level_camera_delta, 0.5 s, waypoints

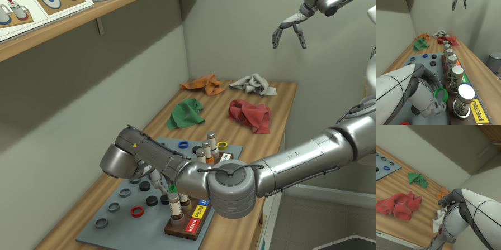R 379 500 1491, 0 100 0, -87 0 49, 104, tips 9 -10 133, 25 112 135, 7 113 135, -11 113 131. L -141 715 877, 45 89 -9, -11 -5 -99, 33, tips 15 -26 134, 26 -75 135, 7 -76 135, -11 -45 62. Base. Camera 1602, -6 49 87, 99 12 0

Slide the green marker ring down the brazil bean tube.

R500500500500500500500 L508452509494459514485t501488497i499506499m499506498r500498498 B500499500
